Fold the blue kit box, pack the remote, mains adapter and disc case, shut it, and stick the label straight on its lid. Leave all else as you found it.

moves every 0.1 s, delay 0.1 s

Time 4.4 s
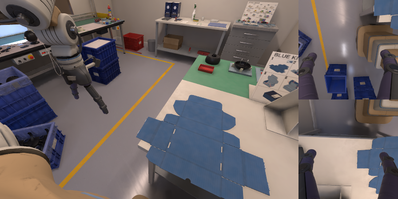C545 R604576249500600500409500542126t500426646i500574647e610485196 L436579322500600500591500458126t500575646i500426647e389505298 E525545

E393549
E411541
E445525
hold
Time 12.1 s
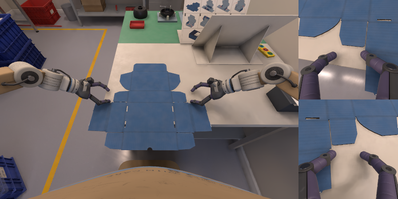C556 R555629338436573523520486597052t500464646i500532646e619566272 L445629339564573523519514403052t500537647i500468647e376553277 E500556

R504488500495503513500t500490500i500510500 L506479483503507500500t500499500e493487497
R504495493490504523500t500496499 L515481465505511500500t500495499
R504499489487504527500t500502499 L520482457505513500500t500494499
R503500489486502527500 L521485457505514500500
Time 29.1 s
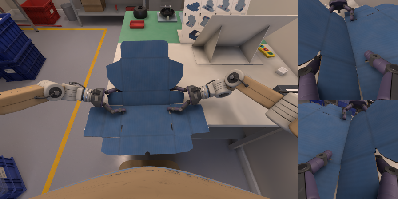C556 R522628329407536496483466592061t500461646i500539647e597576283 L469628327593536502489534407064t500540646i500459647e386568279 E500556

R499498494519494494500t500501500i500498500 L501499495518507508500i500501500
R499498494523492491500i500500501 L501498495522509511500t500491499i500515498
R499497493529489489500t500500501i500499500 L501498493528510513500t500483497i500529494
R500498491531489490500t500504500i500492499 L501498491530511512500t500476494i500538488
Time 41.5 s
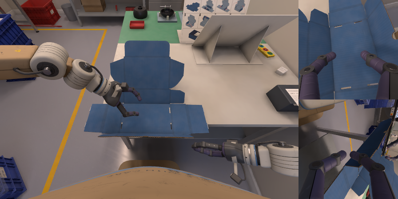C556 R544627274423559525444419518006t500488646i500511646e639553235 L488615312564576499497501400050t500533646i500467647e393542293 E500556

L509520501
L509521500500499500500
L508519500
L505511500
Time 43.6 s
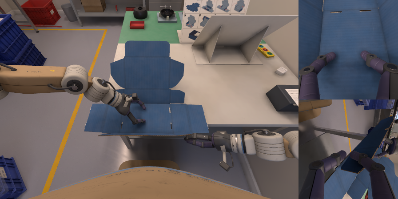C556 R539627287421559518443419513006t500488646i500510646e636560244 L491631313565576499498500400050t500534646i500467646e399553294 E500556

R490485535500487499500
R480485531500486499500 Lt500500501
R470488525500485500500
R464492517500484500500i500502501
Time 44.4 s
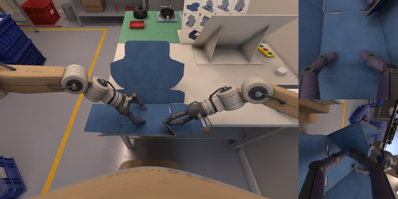C556 R517624296421558482443419487006t500488646i500511646e614570275 L492630312565576499499500400050t500534646i500468647e399553294 E500556

R485507487500488499500 Lt500499500
R496501497501496499500 Li500497501
R505496520501502500500i500499500 Lt500499500
R513492540500505500500
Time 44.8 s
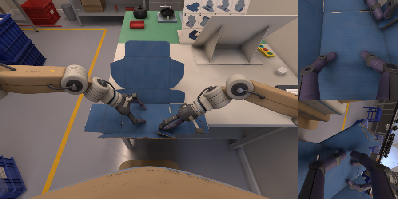C556 R515625299423559476444419482007t500488646i500512647e609571280 L492630312566576499499500400050t500534646i500467646e399553294 E500556

R524490545500506499500
R536489536500507499500 Lt500499501
R546490525500507500500e520481494
R552492518500507500500 Li500497502
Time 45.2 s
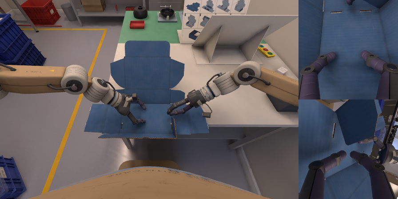C556 R531621313421559483442419488006t500488646i500511647e613564280 L492630312566576499498500400050t500533646i500467647e399553293 E500556

R552497521500506500500 Li500497501
R548501528500506500500 Lt500499500
R533506538500506500500 Li500497501
R519510546500506500500
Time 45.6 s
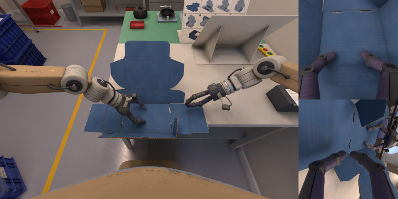C556 R548623327419558490442419493006t500488646i500511647e614559282 L491631312565576499498500400050t500533646i500467647e399553294 E500556

R505514550500507500500
R494514550500507499500e438497536
R473510531501504498500e452503521
R457506508e479508506 Lt500499500
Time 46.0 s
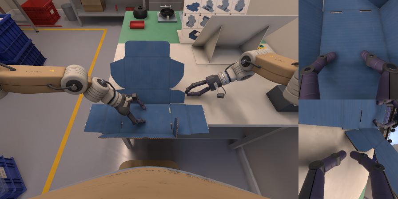C556 R542628343419558495442419497006t500488646i500511647e593557294 L492630312566575499498500400050t500534646i500468647e399553293 E500556

R473503489 Li500496501
R501497478501502500500
R510491469500503500500
R503484465500503500500
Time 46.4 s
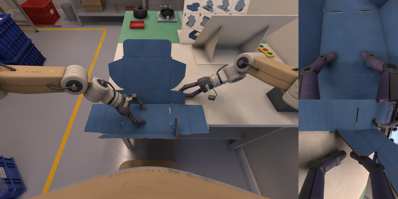C556 R540627336419559497441419498007t500488646i500511647e605562286 L491631312566576499499500400050t500533646i500467646e399553293 E500556

R489482464500503500500i500500499
R477484466500503501500
R468490472500505501500
R462496479500508501500
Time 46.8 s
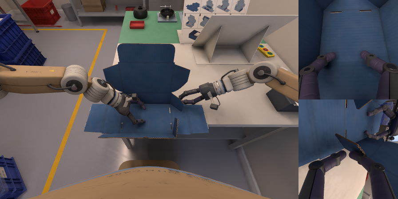C556 R532622323420559503441420502005t500488646i500509646e616567275 L491631312565576499498500400050t500533646i500467646e399553294 E500556

R461501491500513501500i500502501
R462505501500517501500i500503501
R467510509500519500500i500503502 Lt500500501
R474512513501519500500i500503502
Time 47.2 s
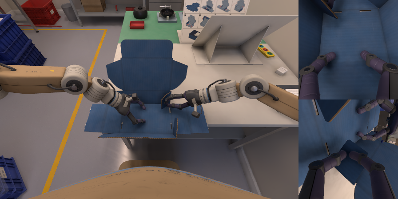C556 R517624323422559520443419515006t500488646i500510646e612576272 L491631312565576499498500400050t500533646i500467646e399553294 E500556

R485509509501513500500 Li500496502
R496501499t500493500i500507500
R503487478t500479500i500517499 Lt500501500
R509475459501500501500t500468499i500524499
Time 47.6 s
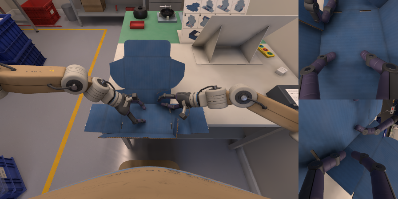C556 R515623320425559529445419521030t500475646i500521647e612579269 L492630312566575499498500400050t500534646i500468647e399553293 E500556

R522468456502501505500t500478499
R537467464504502509500t500492500
R549475474506503512500t500502501
R555486481507503514500 Li500495501
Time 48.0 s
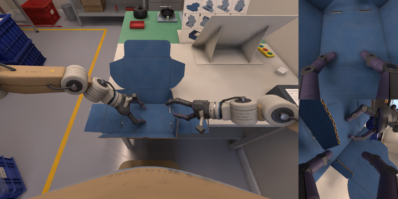C556 R528612307420549535454413519060t500461646i500537646e629570251 L491631313566576500499501400050t500534646i500468647e399553294 E500556

R557498479507504514500
R554506476507504513500
R534506482506502509500 Li500495501
R514503493
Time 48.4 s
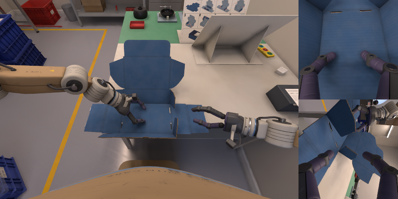C556 R548612299415532542470405513059t500462646i500537646e638556236 L491631313565576499499500400050t500533646i500467647e399553294 E500556

R502500499
hold
R502501496500500501500
R514508479502502506500
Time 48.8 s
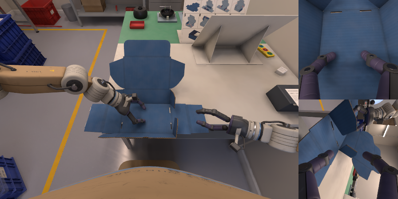C556 R549613299415531542472405512059t500462646i500537646e639556235 L491631313565576499499500400050t500534646i500467646e399553294 E500556

R526516461505504511500 Li500494502
R531523452507504514500
R529532455508504514500
R518545470507504513500
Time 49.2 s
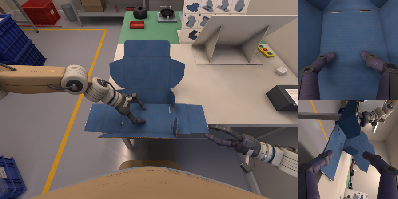C556 R562624281414510549491400504059t500462646i500537646e638560227 L491631313565576499499500400050t500533646i500467647e399553294 E500556

R505556488506503511500
R496562501504502507500
R493559510
R495535530
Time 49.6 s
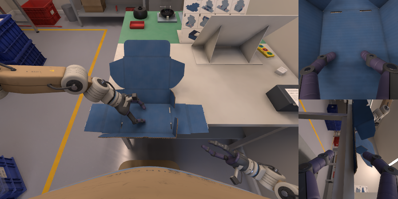C556 R561646281414499551501400499059t500462646i500537646e621586224 L491631313565576500499501400050t500533646i500467647e399553294 E500556

R497511545
R499494533
R500486512
R500478501
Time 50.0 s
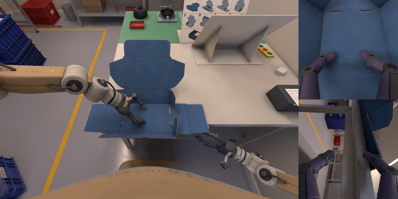C556 R561646294414500551500400500058t500462646i500537646e619589231 L491631313565576500499501400050t500534646i500468647e399553294 E500556

R499471499 Li500493501
R496465499500498500500e522474503
R491460500500496500500
R485456501499493499500
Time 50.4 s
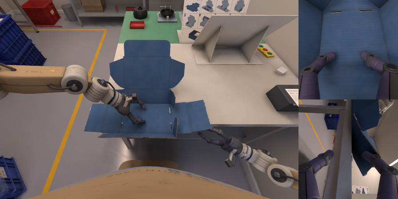C556 R559633294413501549499400500058t500462646i500536646e628578231 L491631313565576499499500400050t500533646i500467646e399553294 E500556

R479456501498491497500
R475460502498488494500i500501501
R472465504497486492500
R470471506497486491500i500502501
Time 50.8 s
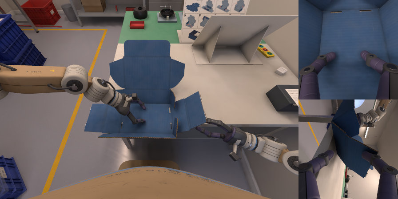C556 R549617295407509535491400504057t500462646i500536647e635565237 L491631313565576499498500400050t500533646i500467646e399553294 E500556

R470476509497487490500
R469480511497488489500i500502500
R469486512498489490500i500502500
R467490512499491492500i500502500
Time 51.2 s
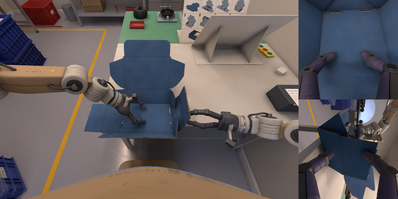C556 R534609299405525517475403504058t500462646i500537647e634564246 L491631313565576499498500400050t500533646i500467646e399553294 E500556

R469494510499493494500 Li500493502
R480497505499495496500
R497499500500499499500
R525505490501507505500
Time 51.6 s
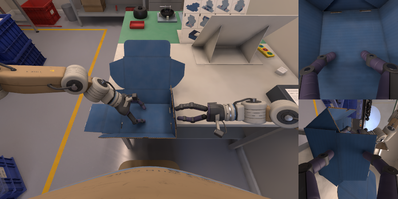C556 R529608301405528513472404504059t500462646i500538647e631567252 L492631312566576499499500400050t500534646i500467646e399553294 E500556

R548512481502514511500
R557524477504518515500
R554535477505520516500 L498503498t500495500i500502501
R538534474505517511500i500499500 L490485497t500488500i500511500
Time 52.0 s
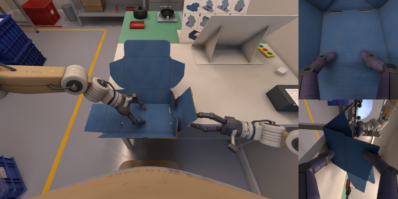C556 R549617294407511535490401504059t500462646i500538647e635564236 L491631312565576499499500400050t500533646i500466647e399553294 E500556

R522524469504512507500t500504500i500495500 L479465496501501501500t500488500i500512500
R508503464502507503500t500507499i500491499 L470452494507506499500t500488500i500513499e468468488
R499483464t500503500i500496500 L464455490514512497500t500488500i500513500e462469480
R495465480498501500500t500509498i500488497 L456466487520516497500t500499500i500504500
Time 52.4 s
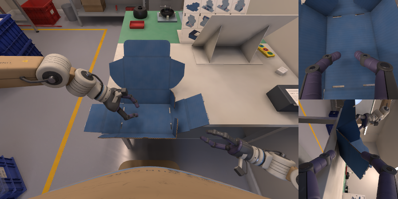C556 R554618280411505545496400503048t500467646i500532647e636563228 L478613309567575503488515402016t500515646i500482647e385542288 E500556

R492457499493500500500t500499500i500501500 L451478484522517497500t500491497i500515495
R484456514482498499500 L447488481523518497500t500497500i500505500
R476460522471497497500 L446495478524519497500t500493498i500510497
R469474526466498496500 L447504475524518498500t500487495i500518492
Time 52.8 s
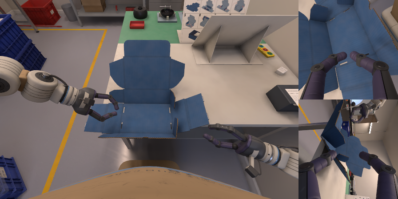C556 R549603285410517541494404527048t500467646i500532646e641547232 L459609303570570510468543416004t500511645i500490645e366540267 E500556

R464488528465499495500 L450510472525517499500t500498499i500504499
R462496531465501493500 L456516466525516499500t500493497i500510495
R462499532465504491500e479546549 L465520461525516500500t500504502i500494503
R461502532466506490500e468542567 L480523455526516501500
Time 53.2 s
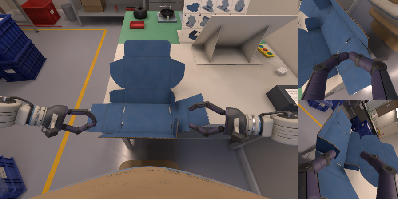C556 R533601297413542527488429570050t500466646i500533646e637560244 L441615290574564517453569445000t500508644i500495644e357541241 E500556

R460505530466507489500 L498525453526516501500
R460511525467509488500 L518525458522513501500
R460519521468511486500 L530523466518509502500
R462527515469513485500 L523513480510505501500
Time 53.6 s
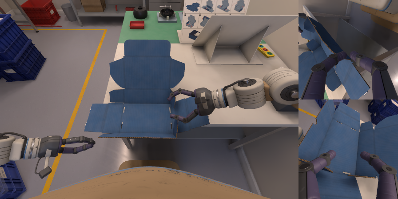C556 R516607308424564512490471595050t500466646i500533646e616569274 L446625273577559523444580479005t500511646i500489646e356545237 E500556

R465531509472513485500 L510503492
R466533506482509489500
R469533505492504494500
R482522502498502498500 L501499499
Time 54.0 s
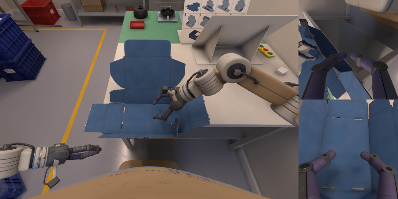C556 R502621312436577500500500600050t500466646i500533646e594572287 L449626271577559524444581482005t500511646i500489646e357546238 E500556

R495507499
hold
R501499499
hold
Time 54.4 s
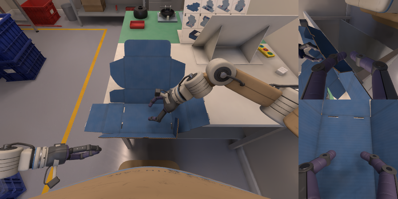C556 R501623312436577501502500600050t500466646i500533646e593573287 L449626271578559523444581482005t500511646i500489646e357546238 E500556

hold
R502499499 L502499500
L503499500
hold
hold
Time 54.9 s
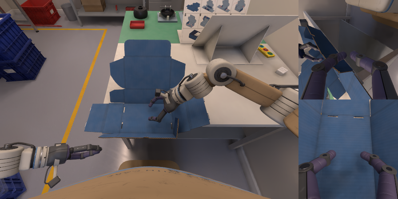C556 R501623312436577501502500600050t500466646i500533646e593573287 L449626271578559523444581482005t500511646i500489646e357546239 E500556

R501498499
hold
R502504499 L506499504501500500500
R502515498500500501500 L515499512501500501500
R502521498 L519501516
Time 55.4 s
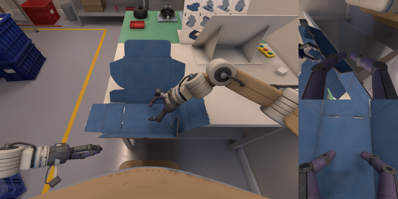C556 R501625312436577501502500600050t500466646i500533646e593575286 L451627273577559524444581483005t500511646i500489646e358548242 E500556

R501519499 L516503513
R501512499 L505503514500502500500
R501507498 L492501520501504500500
Ri500501501 L489497529501508500500
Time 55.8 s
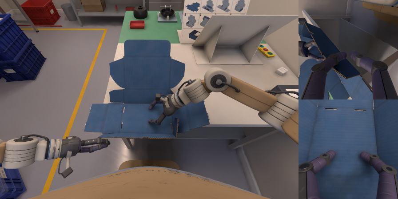C556 R501630312435576501502500600049t500467645i500532646e593577285 L454628281578559522443581485006t500511646i500489646e360550249 E500556

L495492534500511500500
Rt500500501 L506487535499513500500
R502506498 L517485534500514501500
Ri500502502 L527486527500514501500
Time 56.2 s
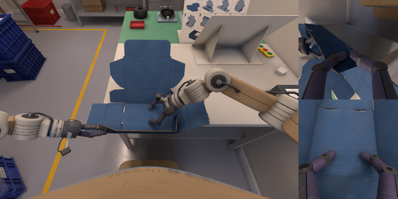C556 R501630312435576501502500600049t500466646i500532646e593577285 L455624295581559508442581495005t500511646i500490646e364548260 E500556

L534490520500515500500
L537496509500517500500i500498501
L539500500500519500500
Ri500503502 L537505490500519501500i500497501
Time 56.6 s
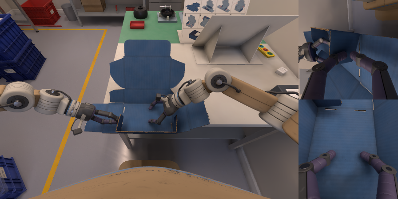C556 R501630312435576501502500600049t500466646i500532646e593577285 L470622299580558488442581509005t500511646i500490646e376549278 E500556

L531509482500519501500i500497501
L521509482500515500500
Ri500504501 L510504490500508500500i500498501
Ri500505501 L500498509501501500500i500501500
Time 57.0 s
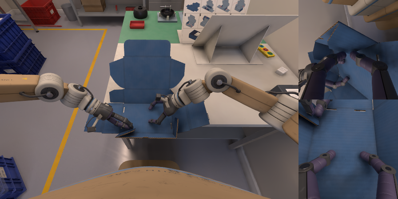C556 R501630312435576501502500600049t500466646i500531647e593577284 L478626293576559471445581521007t500511646i500488647e386552286 E500556

L492494533501496501500
L483491544500494501500
L472489541500493500500
Ri500505501 L461490531500493500500
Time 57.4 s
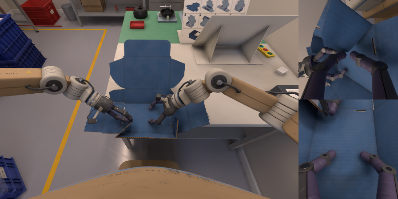C556 R501630312435576501502500600049t500466646i500532646e593577285 L474623307577559476444581518006t500511646i500489647e386549287 E500556

L451491522500493500500
L449494520500494500500
L451498524500494500500
L462503533500494500500
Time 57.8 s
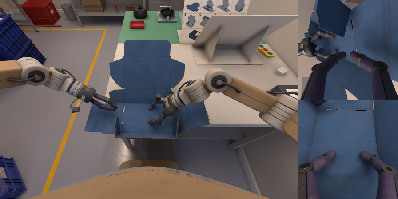C556 R501630312435576501502500600049t500467646i500533646e593577285 L453621318579559483442581513006t500511646i500489647e380546282 E500556

Ri500505502 L476508542500494500500
L489512550500494500500
L500514553500493501500
Ri500506502 L518512540501495501500e545520520
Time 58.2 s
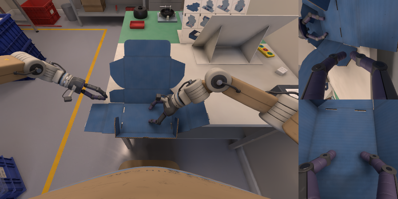C556 R501630312435576501502500600049t500466646i500532646e593577285 L444626340581558491442581506006t500511646i500489647e394552291 E500556

L541510516
L539506495501498500500
Ri500507501 L512500482
L491493473500497500500
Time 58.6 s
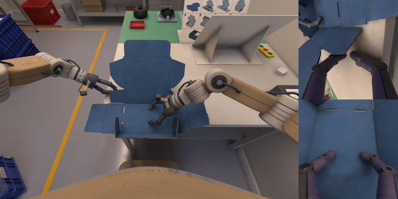C556 R501630312435576501502500600049t500466646i500532647e593577284 L455629342581559493442581505006t500511646i500489647e396554292 E500556

Ri500507501 L492487467500497500500
L504484464500497500500
Ri500507502 L517484464500498500500
L528487468500496500500i500499500
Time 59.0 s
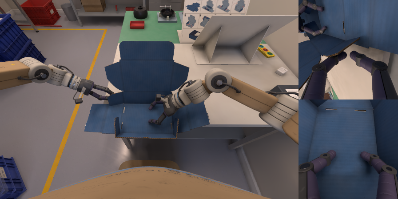C556 R501631312435576501502500600049t500467646i500533646e593577284 L454624329581559497441581503005t500511646i500490646e380549282 E500556

L535493475500494500500
Rt500499501 L538499485500490500500
L540503495500485499500i500497501
Ri500508502 L536507505500481499500i500496501
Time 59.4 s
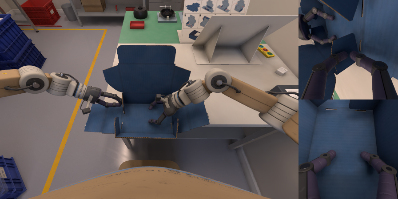C556 R501631312435576501502500600049t500467646i500533647e593577285 L468623321580559507441580496004t500511646i500491646e379553280 E500556

L530511512500480500500
L521511512500484500500i500497501
Rt500498500 L510506506501491500500i500499501
L502497496i500501500
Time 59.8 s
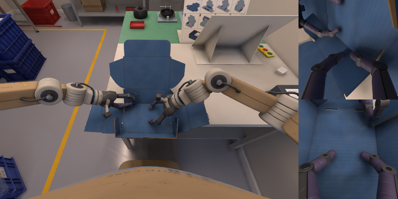C556 R501630312435576501502500600049t500467646i500533647e593577285 L479627326577559525444581481007t500511646i500488647e383560281 E500556

Ri500508501 L498490483e491493495
L496485476t500501501
Ri500509501 L495483474
L492481476
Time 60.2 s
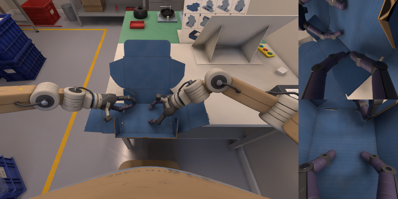C556 R501630312435576501502500600049t500467646i500532646e593577285 L478622319576559527444581481007t500512646i500489647e377557277 E500556

L487480482
L481480489
L477482495
Ri500509502 L474485499492499496500
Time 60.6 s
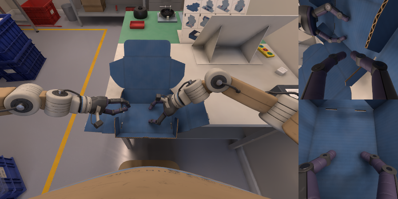C556 R501630312435576501502500600049t500467646i500533646e593577285 L471614312576559528444581481007t500512647i500489647e370551270 E500556

L472490500480495488500
Rt500498501 L469495501470492483500
L469500501465491483500
L474508502464492484500
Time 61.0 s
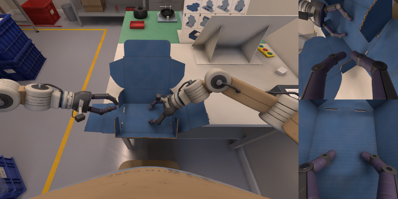C556 R501630312435576501502500600049t500467646i500533646e593577285 L457611312585551514464576446007t500512647i500489647e365549263 E500556

Rt500497501 L481517502463494485500
L491524501462495487500
L504527500462496489500
L512528500461498491500
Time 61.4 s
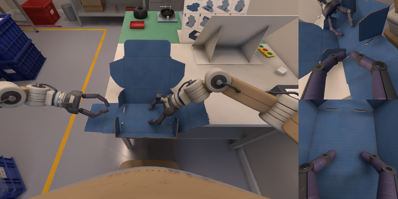C556 R501630312435576501502500600049t500467646i500533646e593577285 L452619313592538500481546413007t500512647i500489647e371558268 E500556

Rt500497500i500510502 L515528500460499492500
L513521500469500495500
L507510500485500498500
hold
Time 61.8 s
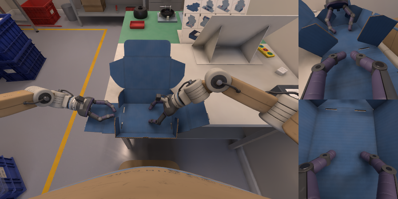C556 R501630312435576501502500600049t500466646i500532646e593577284 L457629312596524484484500401007t500512647i500489647e384568277 E500556

hold
Ri500511502
Rt500497501 L501498499500500500500t500504501i500496501
Lt500527505i500473505
